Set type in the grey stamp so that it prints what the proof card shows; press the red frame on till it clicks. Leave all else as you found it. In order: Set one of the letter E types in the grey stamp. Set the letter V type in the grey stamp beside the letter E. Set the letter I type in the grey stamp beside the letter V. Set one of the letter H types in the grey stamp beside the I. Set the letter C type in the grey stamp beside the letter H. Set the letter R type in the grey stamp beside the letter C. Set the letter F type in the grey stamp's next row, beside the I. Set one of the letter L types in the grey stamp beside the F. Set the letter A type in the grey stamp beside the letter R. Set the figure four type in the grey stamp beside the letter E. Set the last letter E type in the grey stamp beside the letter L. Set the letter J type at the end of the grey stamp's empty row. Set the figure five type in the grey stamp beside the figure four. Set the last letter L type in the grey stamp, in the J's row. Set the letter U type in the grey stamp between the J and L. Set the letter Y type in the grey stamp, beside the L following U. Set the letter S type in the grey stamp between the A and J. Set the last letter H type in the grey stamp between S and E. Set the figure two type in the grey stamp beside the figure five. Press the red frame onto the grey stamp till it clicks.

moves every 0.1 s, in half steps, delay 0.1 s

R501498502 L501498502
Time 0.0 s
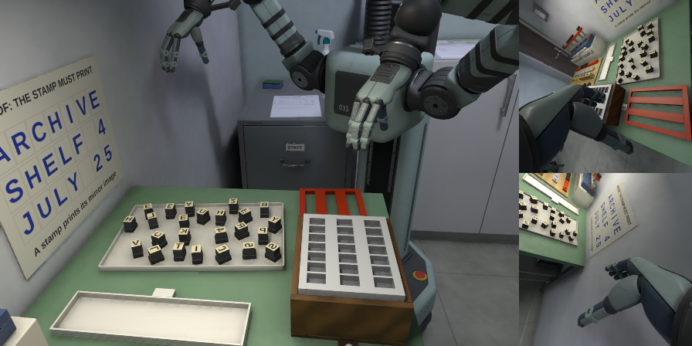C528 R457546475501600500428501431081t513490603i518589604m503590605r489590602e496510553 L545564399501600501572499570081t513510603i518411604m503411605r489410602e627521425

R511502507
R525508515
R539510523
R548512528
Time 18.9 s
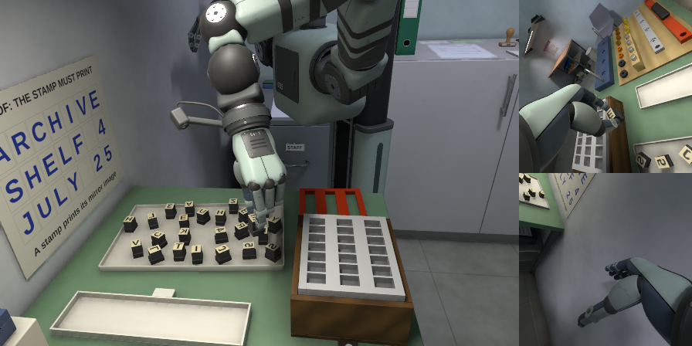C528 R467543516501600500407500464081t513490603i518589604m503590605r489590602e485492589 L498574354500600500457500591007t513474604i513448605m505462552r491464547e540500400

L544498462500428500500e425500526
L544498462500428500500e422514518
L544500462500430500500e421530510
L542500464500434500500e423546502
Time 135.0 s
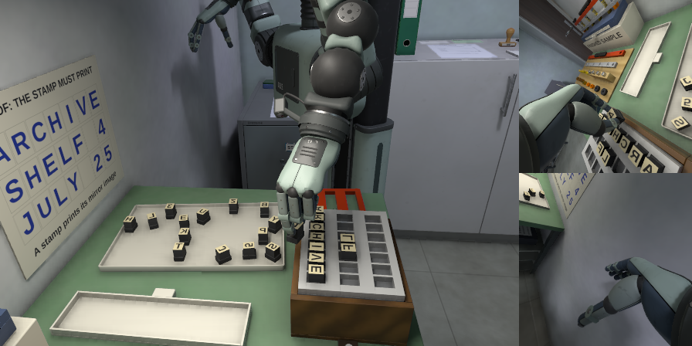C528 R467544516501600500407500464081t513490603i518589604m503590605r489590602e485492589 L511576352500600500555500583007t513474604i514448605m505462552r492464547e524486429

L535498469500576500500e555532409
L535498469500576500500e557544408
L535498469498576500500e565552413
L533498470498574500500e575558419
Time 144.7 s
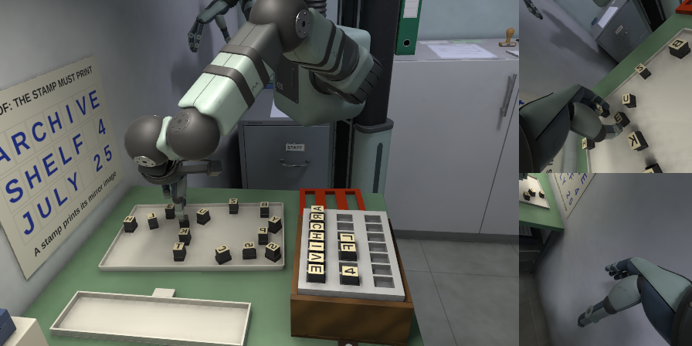C528 R467544516501600500407500464081t513490603i518589604m503590605r489590602e485492589 L461595394500600501513501401020t513484604i513438605m505464562r492467555e508517401

hold
hold
L500510502498500500500t500498500i500502500
L500518500t500494500i500506500
L500522502t500491500i500509500
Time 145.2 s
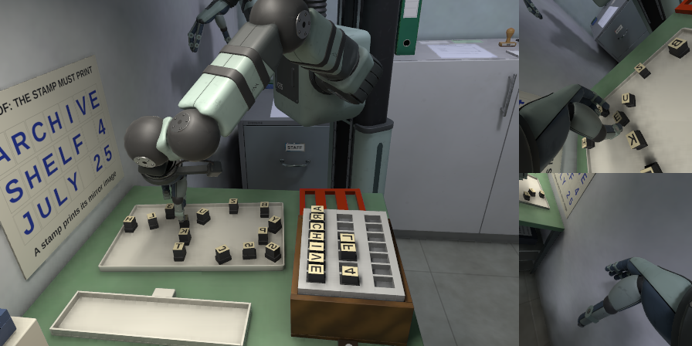C528 R467543516501600500407500464081t513490603i518589604m503590605r489590602e485492589 L461595394500600500513500401020t513483604i513438605m505464562r492467555e508517401

L500520502t500490500i500511500
L502512502t500500501i500501500
L502504502t501496499i501505498m500500499r500500499
Lt501492498i502509497m500500497r500500498
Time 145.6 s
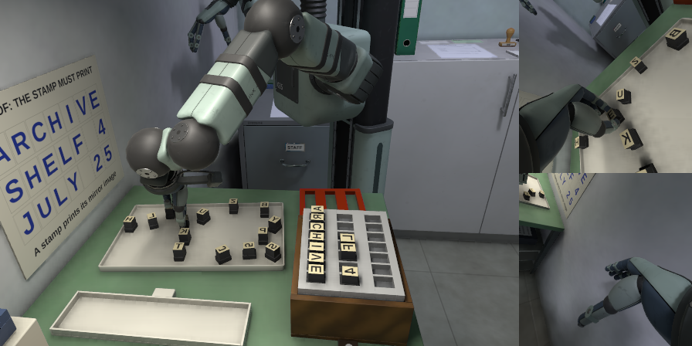C528 R467544516501600500407500464081t513490603i518589604m503590605r489590602e485492589 L461599394500600500513500401008t513475604i513446605m505464562r492467555e506519401

Lt501491497i502510497r500500497
Lt501491498m500500497
L502496500m500500497r500500498
L502488502r500500498
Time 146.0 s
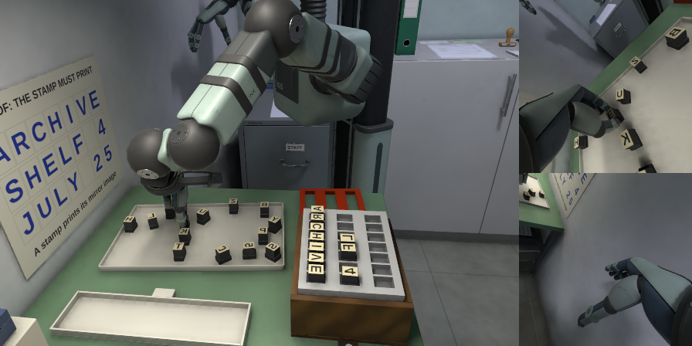C528 R467544516501600500407500464081t513490603i518589604m503590605r489590602e485492589 L461600394500600500513500401006t513474604i514448605m505464559r492467552e506519402

L502474502t501491497i501509497m500500497r500500498
L506450501500494502500
L510430498500484502500m500500497r500500498
L519416494500470500500
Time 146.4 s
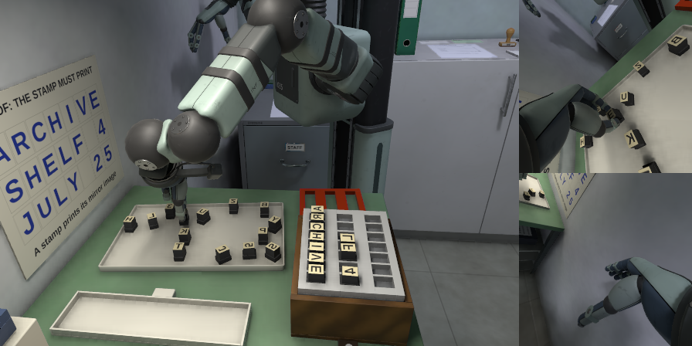C528 R467544516501600500407501464081t513490603i518589604m503590605r489590602e485492589 L461594394500600500515500401006t513474604i514448605m506464556r492466550e508516402

L526414489500456500500
L534430486500442500500m500499499r500499499
L538452483500432500500
L537474481500428500500
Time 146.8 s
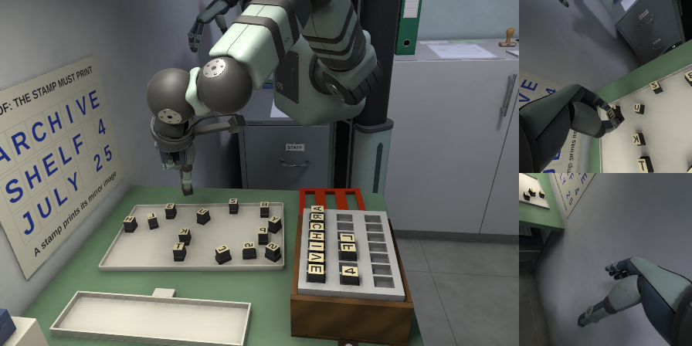C528 R468543516501600500407500464081t513490603i518589604m503590605r489590602e485492589 L466578391500600500544500410006t513474604i514448605m506463554r492466548e520502406

L537488481500428500500
L539496481500428500500r500499499
L539498481500428500500
L539498481500430500500e515468550
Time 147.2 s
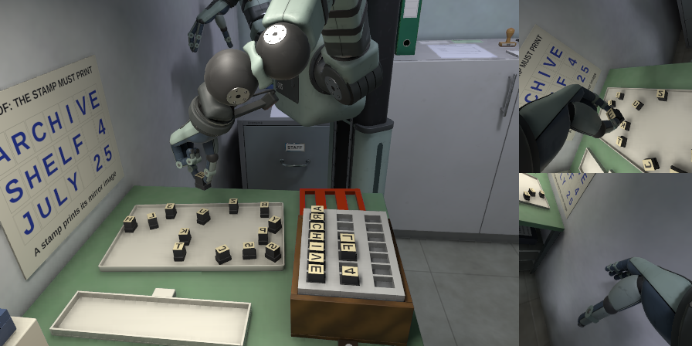C528 R467544516501600500407501464081t513490603i518589604m503590605r489590602e485492589 L474575387500600500584500446007t513474604i514448605m506463553r492465548e528491415

L540498483498430500500e488474559
L540498483498428500500e461484566
L538500483500428500500e443494567
L536498483500430502500e448500562
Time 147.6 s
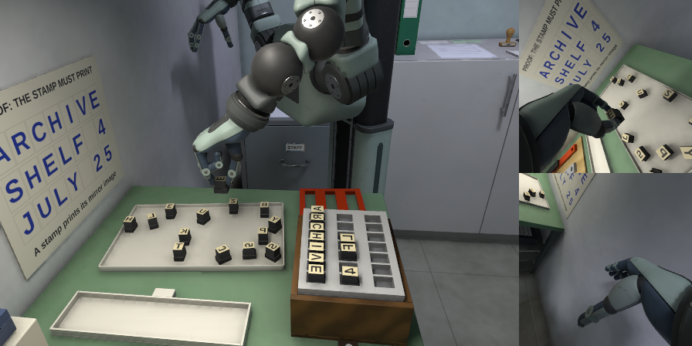C528 R468543516501600500407500464081t513490603i518589604m503590605r489590602e485492589 L483575383500600500600500496006t513474604i514448605m506463553r492465547e527485428

L537498481500430502500e464500557
L539498481500428500500
L539500481500428500500
L537500481500428500500
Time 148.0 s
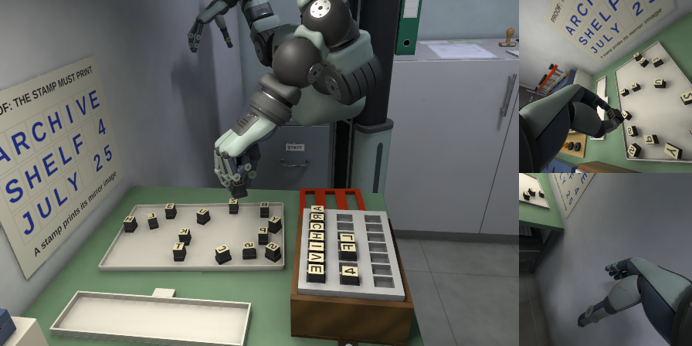C528 R467544516501600500407501464081t513490603i518589604m503590605r489590602e485492589 L491574379500600500588500548006t513474604i514448605m506463553r492465547e519485440

L537500481500430500500
L539500481500428500500
L540500483500428502500e467518541
L539498481500428502500e477514531
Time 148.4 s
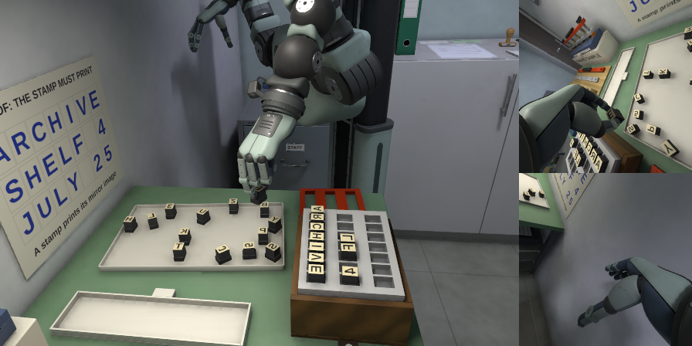C528 R467544516501600500407500464081t513490603i518589604m503590605r489590602e485492589 L499575374500600500551500586006t513474604i514448605m506463553r492465547e511487451

L539500481500428500500e493504518
L539500481500428500500e494504509
L539498481500428502500e491506497
L539500479500428500500e488508488
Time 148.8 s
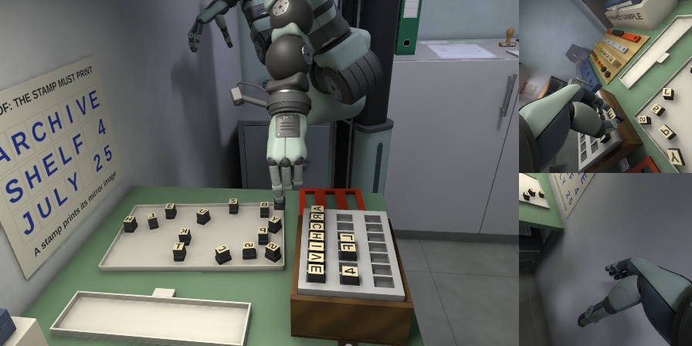C528 R467544516501600500407500464081t513490603i518589604m503590605r489590602e485492589 L507574370500600500501500600006t513474604i514448605m506463553r492465547e509489456

L539500479500428500500e482512479
L539500481500428500500e477518474
L539500481500428502500t502491498r499499500e477518465
L539500481500428502500
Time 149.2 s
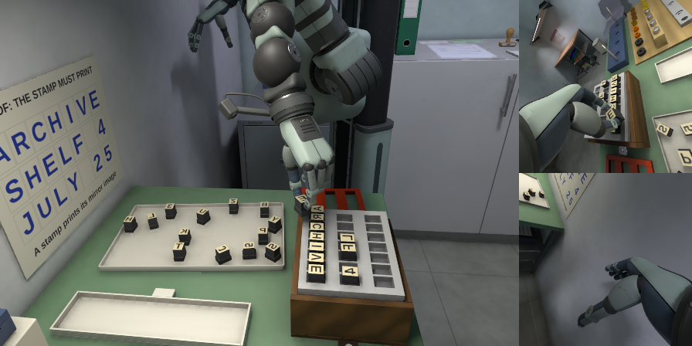C528 R467544516501600500407500464081t513490603i518589604m503590605r489590602e485492589 L515574366500600500449501586006t513474604i514448605m506463553r492465547e506491452

L541500480500428500500
L539500481500428500500
L537500481500432500500
L534500484500442500500
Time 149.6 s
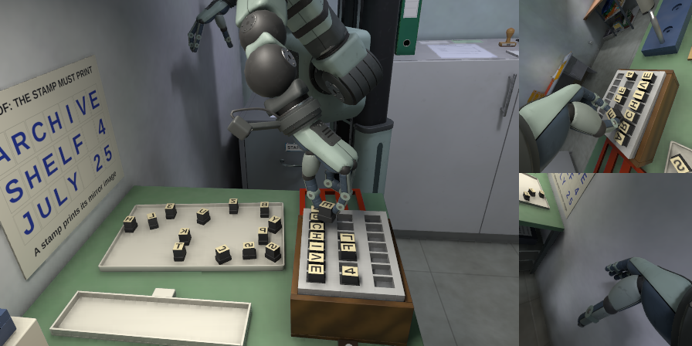C528 R467544516501600500407500464081t513490603i518589604m503590605r489590602e485492589 L523574362500600499412500548007t514474604i514448604m506463553r491464547e503494441

L526504487500456500500
L517512493500472500500
L508520499500486502500
L504518501
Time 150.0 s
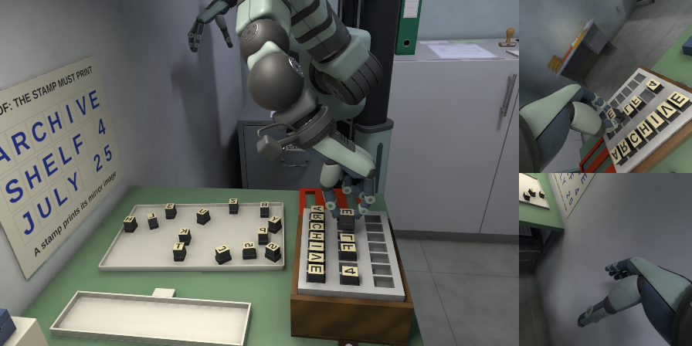C528 R467544516501600500407500464081t513490603i518589604m503590605r489590602e485492589 L528575359500600499401501517007t514474604i514448604m506463553r491464547e504496431

L502514502
L500506502500500500500
hold
hold
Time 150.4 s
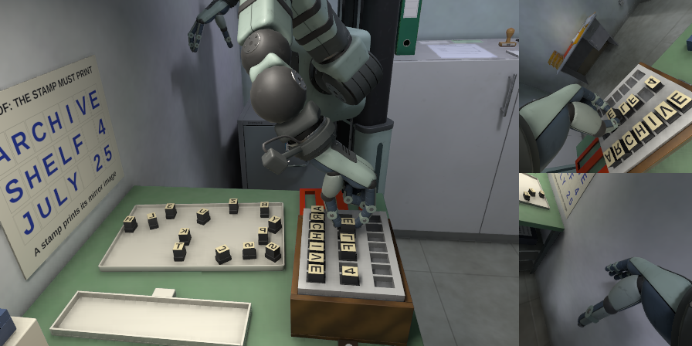C528 R467544516501600500407500464081t513490603i518589604m503590605r489590602e485492589 L529579359500600500401500513007t514474604i514448604m506463553r491464547e504497429

hold
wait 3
L502500500511504494500
L502502498520506488500
L502502498517506491500
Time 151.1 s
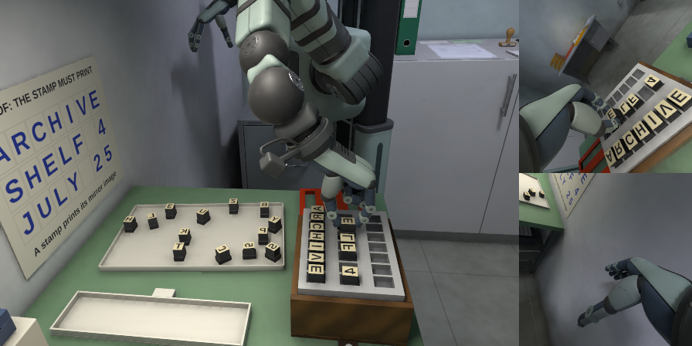C528 R468543516501600500407500464081t513490603i518589604m503590605r489590602e485492589 L529579359503600505401502515007t514474604i514448604m506463553r491464547e504498428

hold
L503502504
L503506504
L502508502
